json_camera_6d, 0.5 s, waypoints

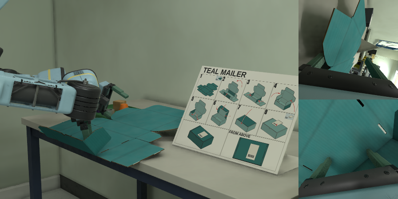R -212 140 1659, 16 94 29, 9 28 -96, 109. L -114 35 1883, 77 50 -39, 31 -83 -47, 109. Base. Camera 1235, -1 -98 -18
{"right": {"position": [-0.212, 0.140, 1.659], "rotation": [0.984, -0.176, 0.037, 0.087, 0.283, -0.955], "gripper": 0.109}, "left": {"position": [-0.114, 0.035, 1.883], "rotation": [0.553, -0.243, 0.797, 0.306, -0.830, -0.466], "gripper": 0.109}, "base": [0.000, 0.000, 0.000]}

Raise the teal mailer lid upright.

{"right": {"position": [-0.210, 0.148, 1.663], "rotation": [0.996, -0.030, 0.081, 0.085, 0.169, -0.982], "gripper": 0.110}, "left": {"position": [-0.130, 0.014, 1.856], "rotation": [0.616, -0.620, 0.487, -0.247, -0.738, -0.628], "gripper": 0.052}, "base": [0.001, 0.000, 0.000]}
